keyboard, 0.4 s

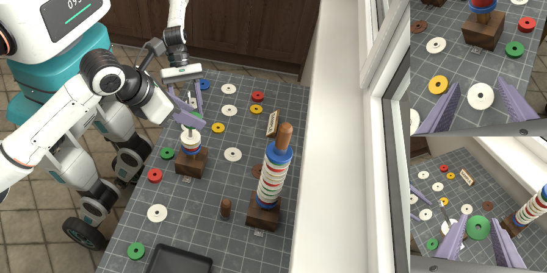R -26 564 535, 55 76 34, 53 -1 -85, 42. L -51 821 778, 17 76 -62, -96 0 -26, 68. Base. Camera 870, 0 76 65, 100 0 0

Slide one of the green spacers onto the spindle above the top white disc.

R> a15 r28 w68 e4 x10
